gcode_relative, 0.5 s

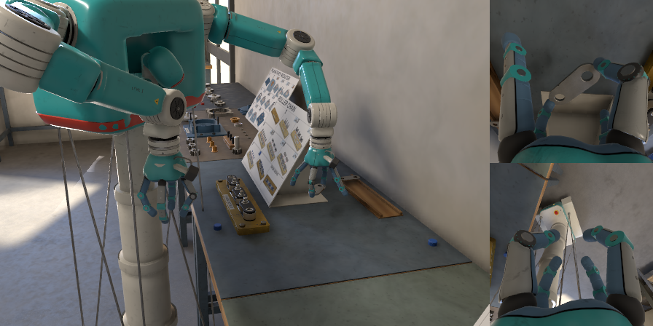R 294 -239 201, -1 0 -100, -90 -43 1, 44, tips 0 -29 123, 29 0 123, 0 29 123, -29 0 123. L 439 261 91, -1 0 -100, -1 -100 0, 76, tips 0 45 123, 81 0 120, 0 -44 123, -76 0 121. Base. Camera 813 -889 597, -44 83 -34, 88 47 -1

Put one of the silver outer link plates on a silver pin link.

T2 G91 G1 X-100.9 Y-60.3 Z-0.3 A-0.2 B0.2 C23.2 S60.9
